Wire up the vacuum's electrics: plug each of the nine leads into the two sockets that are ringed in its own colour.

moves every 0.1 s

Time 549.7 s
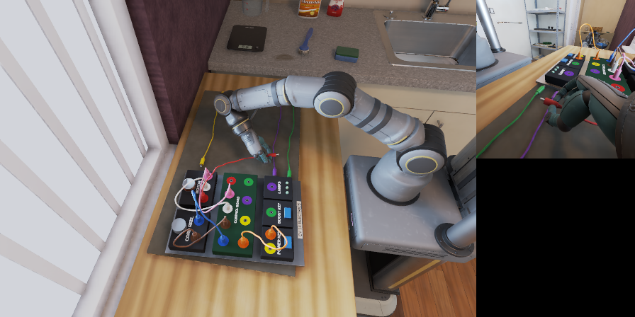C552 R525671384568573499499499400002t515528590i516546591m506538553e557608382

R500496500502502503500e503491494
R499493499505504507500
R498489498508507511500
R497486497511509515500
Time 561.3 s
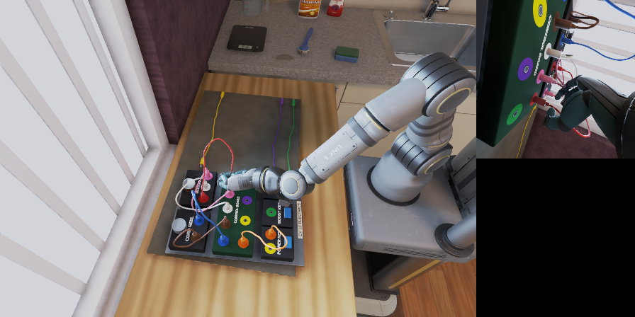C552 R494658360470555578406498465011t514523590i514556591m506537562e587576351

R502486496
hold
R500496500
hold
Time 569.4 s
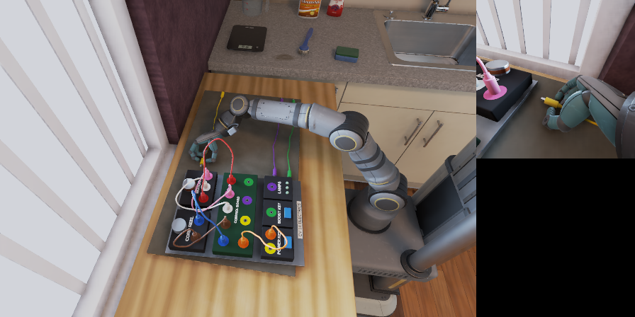C552 R471678384489578438401500517011t515523591i514556591m506537562e573636378

hold
Rt499502500i500497500
Rt500504500i501495500
hold
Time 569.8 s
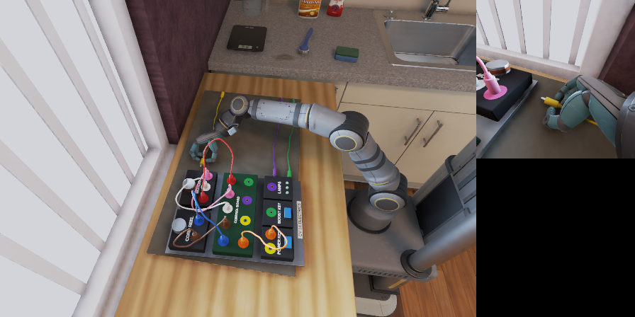C552 R471678384489578438401500517008t515524591i515553591m506537562e573636378

Ri501495500
Rt499503500i500495500
Rt499503500i500495500
Rt499503500i500495500
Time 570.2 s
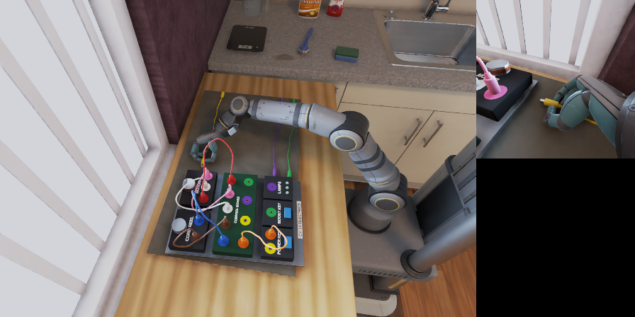C552 R471678384489578438401500517004t515526591i515548592m506537562e573636378

Rt499499500i500499500
Rt500505497i501494497m500500499
Rt500511495i502490494m500500497
R500501500t501514493i503487492
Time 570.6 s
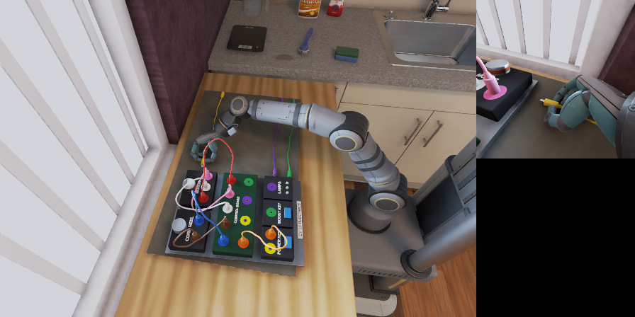C552 R471678384489578438401500517002t515527590i516546591m506537560e573636378

R500497500m500500497
R500493500m500500497
R500488500t500511495i502490495
R500484501t500507497i501493497m500500497
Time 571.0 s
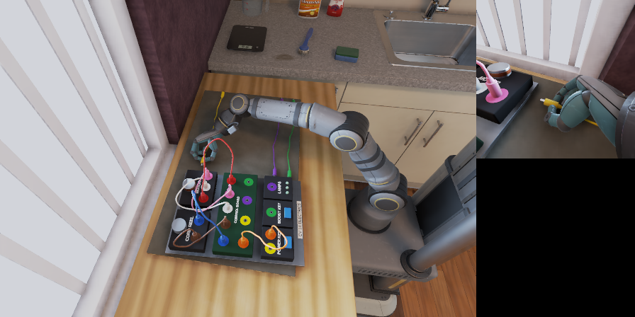C552 R471676384489578438401500517002t515527590i516546591m506537557e573635378

R500484501t500506497i501495497
R500487501m500500498
R500492500i501494497m500500498
Rm500500498
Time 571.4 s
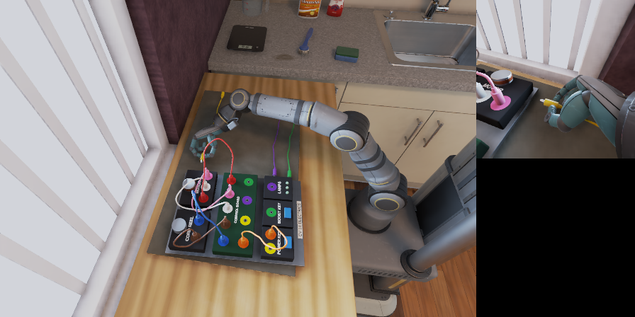C552 R471672384489578438401500517002t515527590i516547591m506537554e573635378

hold
hold
hold
hold
R505495502504500499500
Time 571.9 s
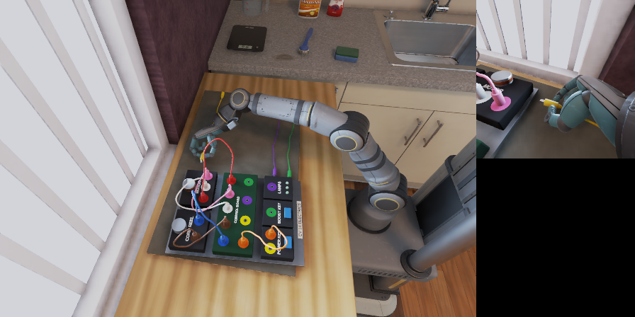C552 R471672384489578438401500517002t515527590i515547592m506537553e573635378

R510491502509500499500
R517484503515499498500
R522480504520499498500
R525477504523499498500
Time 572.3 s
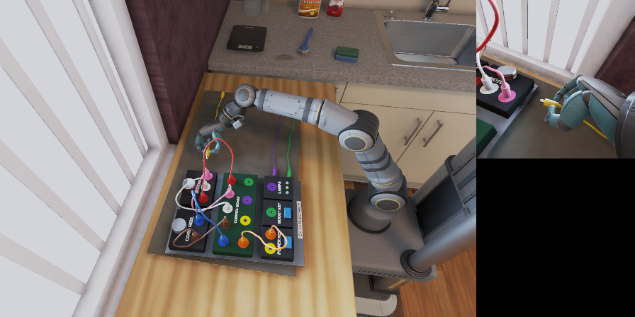C552 R476667385491588452401499516002t515527590i515547592m506537553e577631375

R526476504524499498500
R527478502525498497500m500501499
R529480500525498497500t501507497i502493496
R531482496525498497500t501509496i502492495
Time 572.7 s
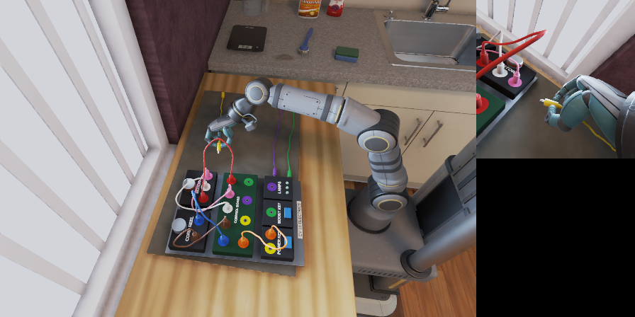C552 R485660386495598478401497514003t515527590i516547592m506538552e586625369

R534484493524499497500t501510495i502490494
R537487489524499497500t501511495i501489494
R539489487525499497500t501513494i501488493
R540491484525498497500
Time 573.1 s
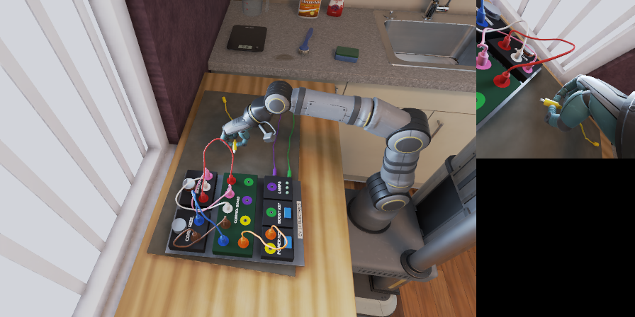C552 R498656384498600506401497512002t515527590i516546591m506538552e599620365

R540492483525498497500t502513493
R539494483525498497500
R538494482525499497500
R536495480525499497500
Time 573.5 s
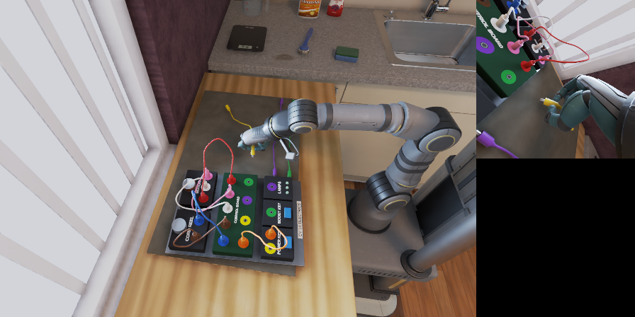C552 R511654378501594533400497509002t515527590i516546591m506538552e613619364

R535496477525499497500
R535497470525499498500
R536498463525499498500
R536500453525499498500
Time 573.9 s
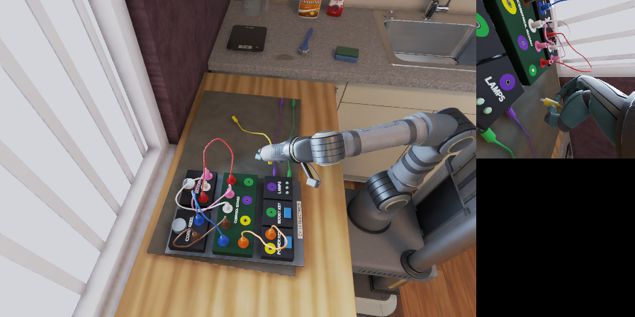C552 R523653369502581558400498507002t515527590i516546591m506538552e622619364

R534503445524499497500
R530505439524499497500
R526506438523498497500
R519506445518493498500
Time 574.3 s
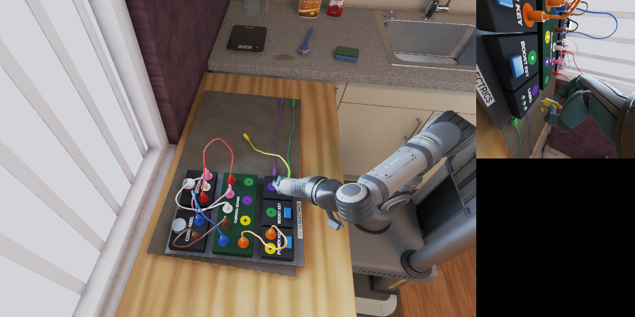C552 R532654349503562578400499504002t515527590i516546591m506538552e621619361

R513505455512487499500
R508503465506481500500t501511495i502490494
R505503472503478500500t500507497i501493496
R502503475501476500500t500506498i501495497
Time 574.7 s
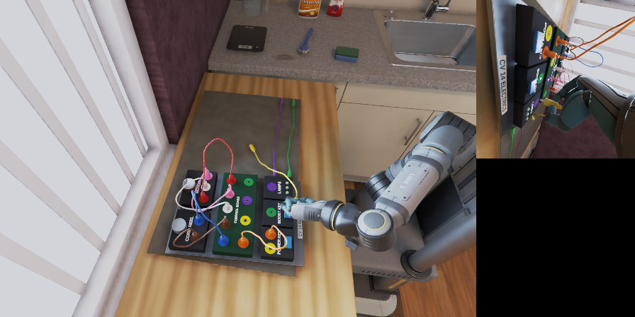C552 R535655337486555582401500484002t515527591i516546591m506538552e620619361

R501503476500476500500
R499502476499475500500
R499502476499475499500
R498502476500475499500
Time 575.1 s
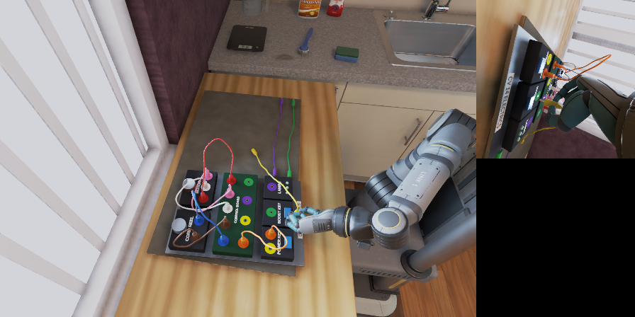C552 R534656329464556575410500457003t515527591i516546591m506538552e626620363

R497502477500476500500
R494503477500476500500
R489503478499477500500
R483504478499478500500
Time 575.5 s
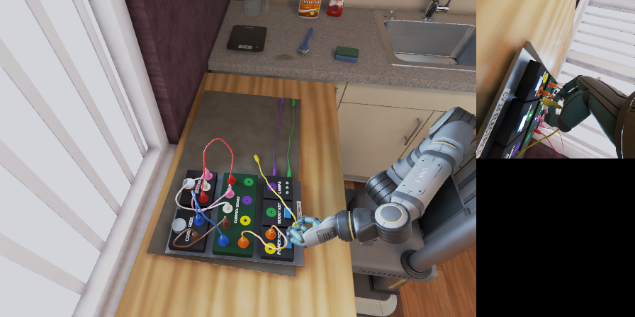C552 R531657321446556563424500434003t515527591i516546591m506538552e629621366

R477504479500480500500
R474505481500483500500
R474505484500488500500
R477505488500492500500
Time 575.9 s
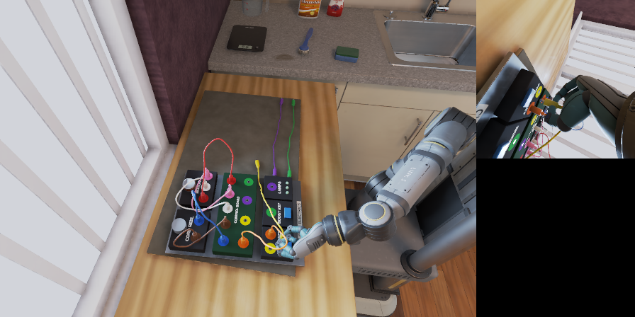C552 R523658314435556552437500422003t515527591i516546591m506538552e625620365

R480505492
R485503496
R489502498
hold
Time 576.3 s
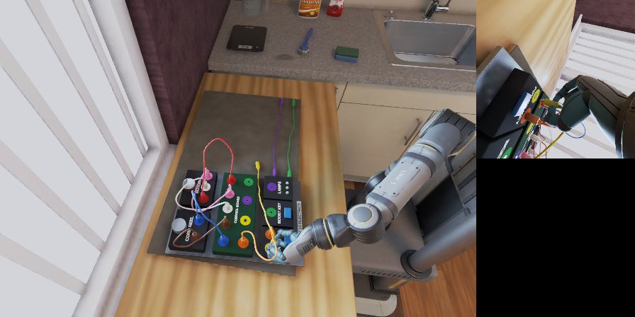C552 R518660312434556551439501421003t515527591i516546591m506538552e621619363

hold
hold
hold
hold
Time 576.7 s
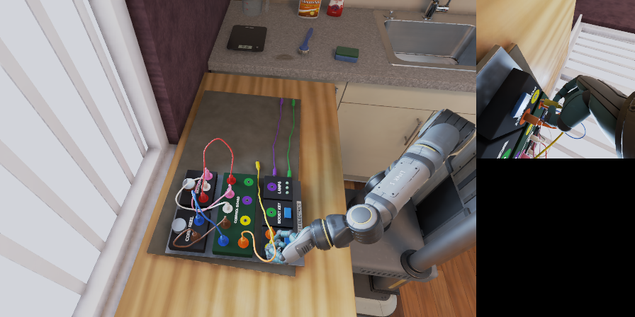C552 R518660312434556551439500421003t515527591i516546591m506538552e620619362

R499504500497500500500
R498507499495500500500
R498508499
R499506500497500500500
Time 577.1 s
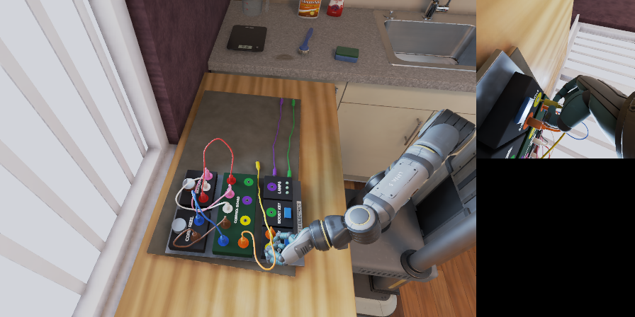C552 R517662311434557548439497421003t515527591i516546591m506538552e620619362

R499505501
R500503502
R500503502
R500503501
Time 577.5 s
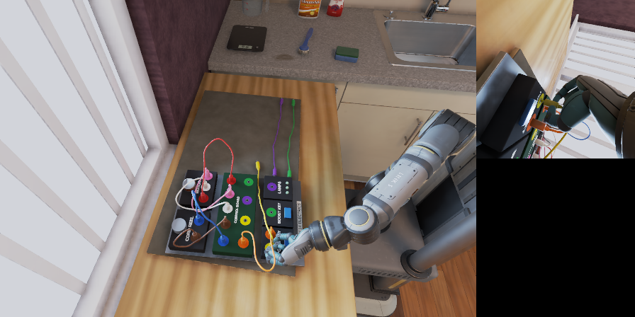C552 R517663311434558548439496421003t515527591i516546591m506538552e620619362

hold
R499502501t501508497i501493497
Rt501509496i501492496
Rt501511495i502491495
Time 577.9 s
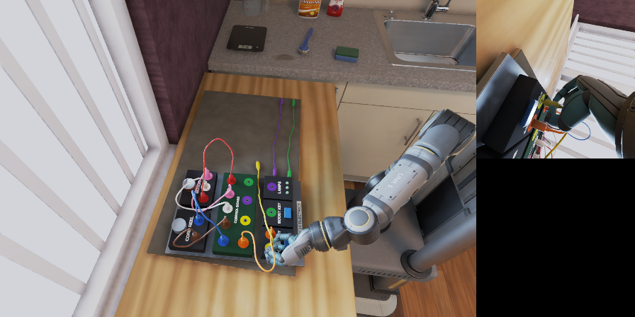C552 R517663311434558548439496421002t514527591i515546592m506538552e620619362

Rt501512494i502489494
Rt502513493i503488493
R499501502t503519489i503483488m500500501
R499500503t504522486i504480485
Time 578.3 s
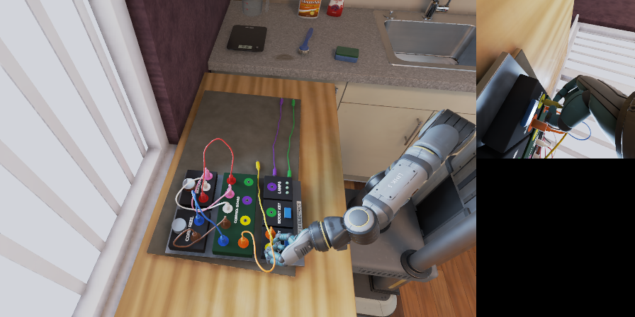C552 R517663312434558548439496421002t514528591i516546592m506538553e620619362

R498501503i505480484
R498502503t504523485
R499504502
R499505502
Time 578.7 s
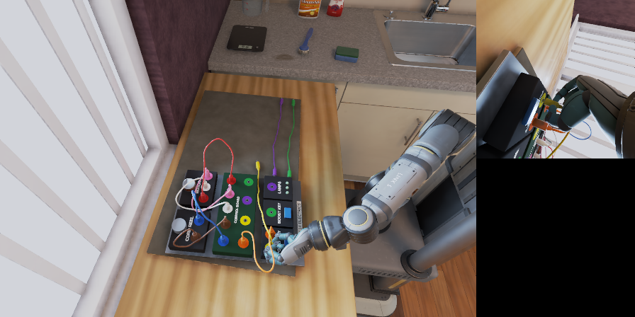C552 R517664312434558548439496421001t515528590i515547592m506538553e620619362

R499505502
R499506502
R499506502
R499507502
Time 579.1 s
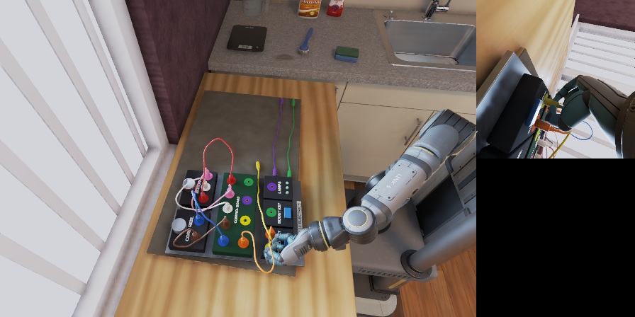C552 R517665312434558548439496421001t514529590i515547592m506538553e620619362

R499507502
R499507502
R499507502
R499509502
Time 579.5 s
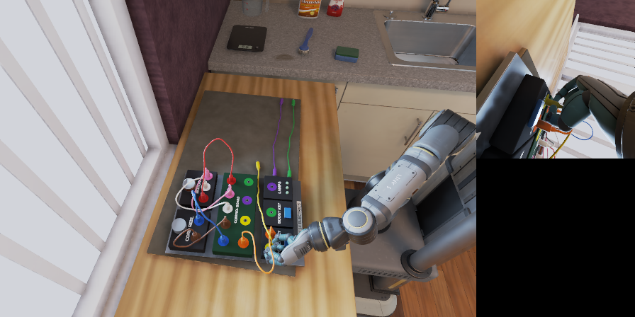C552 R517665312434558548439496421001t514529590i515547592m506538553e620619362

hold
hold
hold
R499504501t504521487i505479484m500500499
R500501500t504516491i504485489m500499502
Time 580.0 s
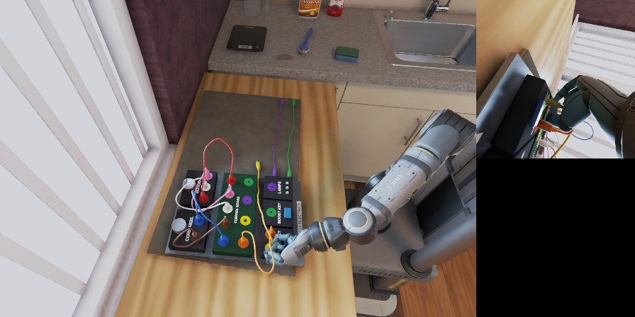C552 R517665312434558547439495421001t513529590i515547592m506538553e620619362

R500500500t502504498i501498496m499500505
R501500500t501495501i499507499m499498507
R503498498t501493502i499509500m500499507
R505496496t501493502i499509501
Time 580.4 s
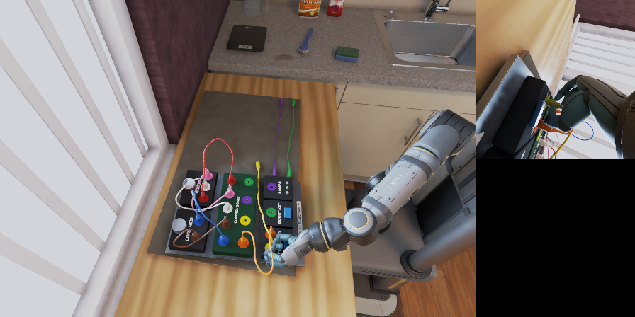C552 R518665312434558548439496421008t514525591i515554591m505536560e620619362

R509493494t500496500i499505501m500500502
R511491492t500499499i500501500m500501501
R513490491t500501499i500499500
R514490490m500500501
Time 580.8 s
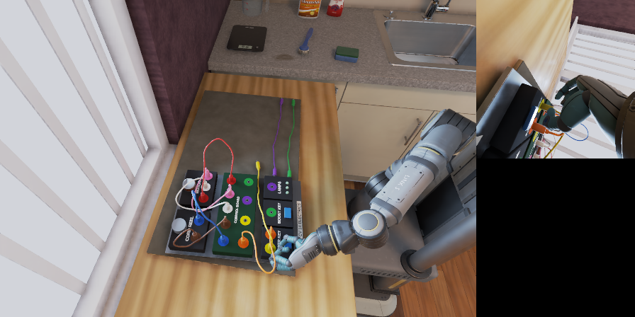C552 R522663309434558548439496421011t514523591i514556592m505537562e622619363

R512491492
R509493494
R505496497
hold
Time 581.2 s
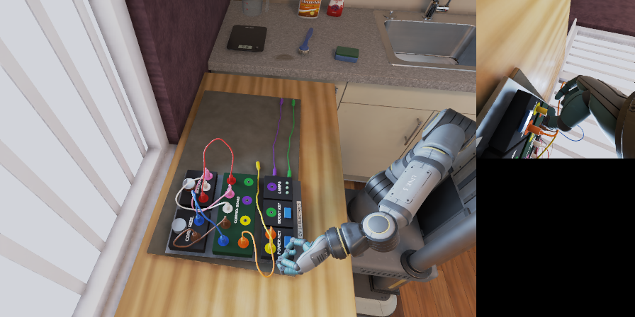C552 R525661307434558548439496421010t514523591i514556592m505536562e623619363

hold
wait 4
R498500502
hold
hold
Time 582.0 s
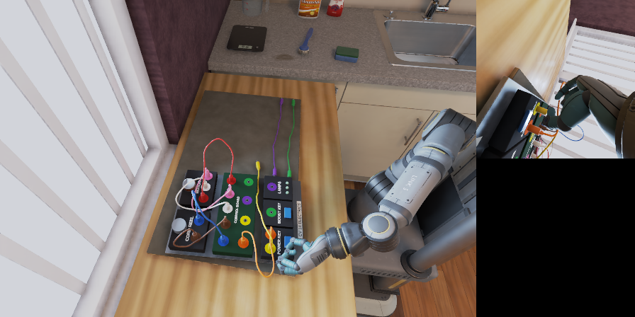C552 R525660307434558548439496421010t514523591i514556592m505536562e623619363

hold
hold
R506490500498503499500
R513479500496506498500
R522464501494510496500
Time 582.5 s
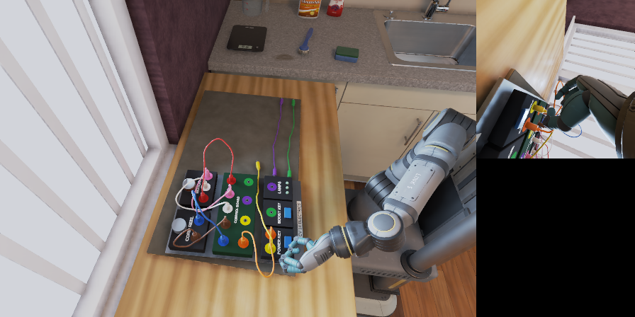C552 R527657307436560549436495423010t514523591i514556592m505536562e623620364

R526456507492513494500
R522457521490516493500
R513465537489517493500
R502477552489517493500
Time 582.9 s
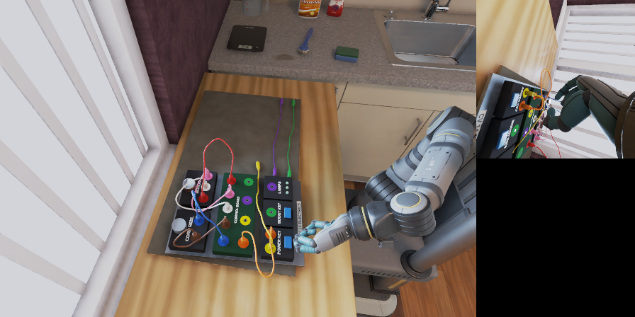C552 R534644314450570551423492436010t514523591i514556592m505536562e627620366

R495486561490516493500
R491491566490516493500e512505514
R489494568490516493500
R487495568490516494500
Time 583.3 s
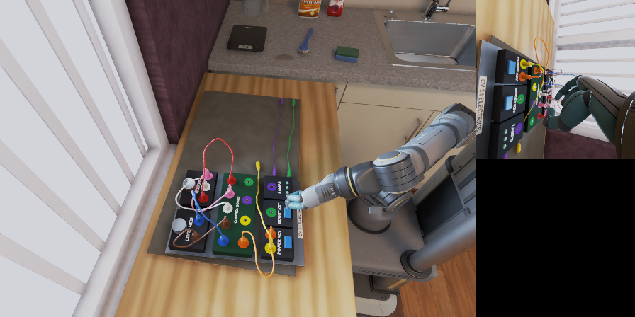C552 R532641335465579550413492452010t514523591i514556592m505536562e632622371

R486498567490516494500
R483505565490516493500
R479513563490517493500
R475523558491516493500
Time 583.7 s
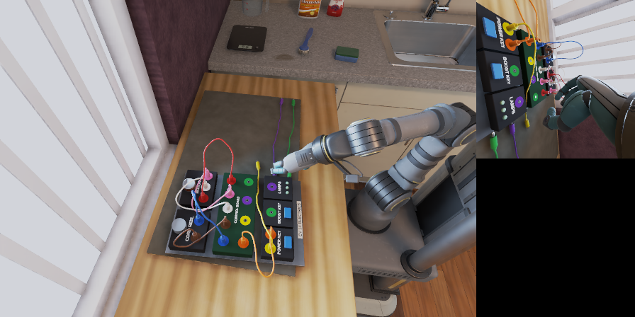C552 R527644356480587545405494470010t514523591i514556592m505536562e632622372

R471532552491516494500
R469539546491515495500
R469543541491514495500
R475544534493511496500
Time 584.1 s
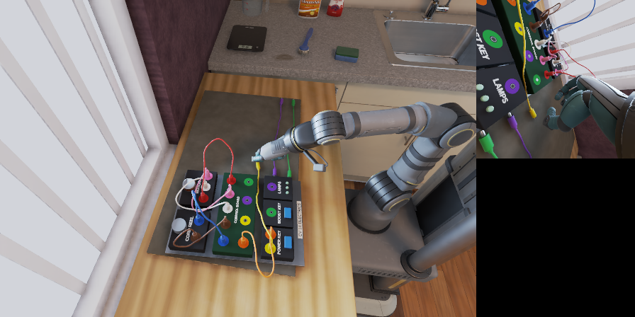C552 R518656371493592538401498486010t514523591i514556592m505536562e625620369

R482542525495508497500
R490535516
R495527509
R498516504
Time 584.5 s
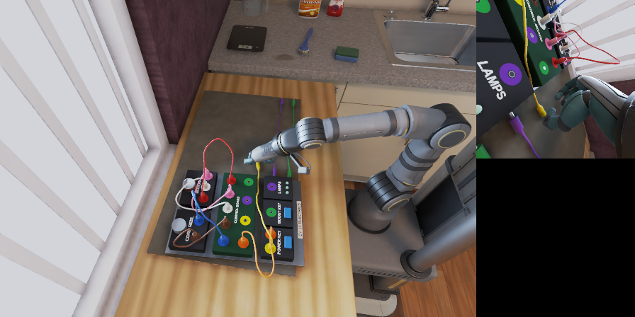C552 R515668376497593536400500492010t514523591i514556592m505536562e620619367

hold
hold
hold
hold
R500503502503500500500
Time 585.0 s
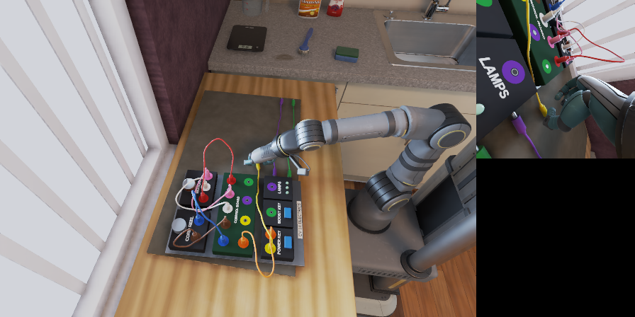C552 R515669376497593536400500492010t514523591i514556592m505536562e620619367

R499506504507500500500
R499510506512501501500
R498514507515501501500
R498515508516501502500
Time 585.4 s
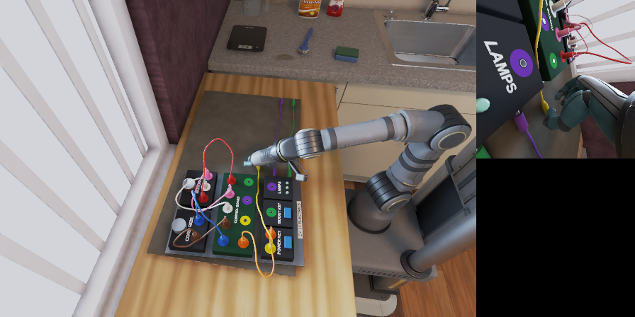C552 R515672378497588548400500493010t514523591i514556592m505536562e620619366

R498515507515500501500
R499514505510500501500
R499512503
R500509501
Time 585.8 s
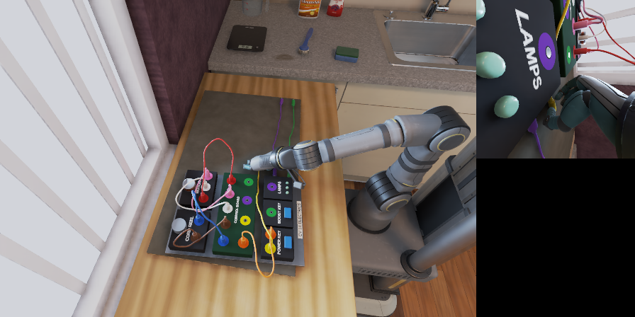C552 R514676380496582557400500493010t514523591i514556592m505536562e619619365

R500506501
R500504501
hold
hold
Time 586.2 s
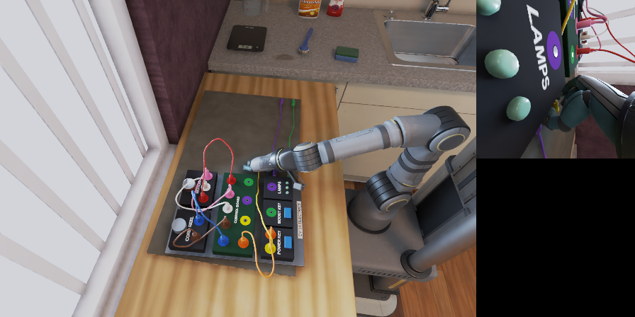C552 R514677380496582557400500493010t514523590i514556591m505536562e618619365

hold
hold
Rt501504500i501495500
hold
hold
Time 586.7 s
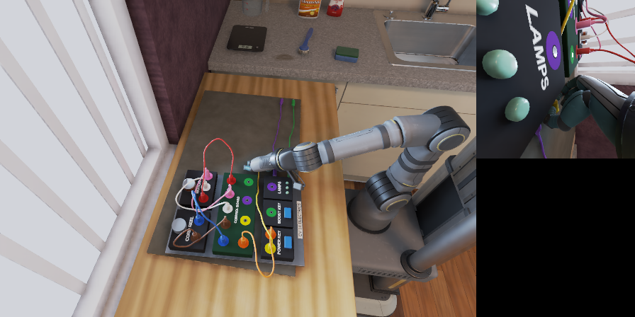C552 R514677380495582557400500493007t515526590i515554592m505536562e618619365

Ri500495500
Rt500502500i500495500
Ri501495500
Rt500502500i501494500
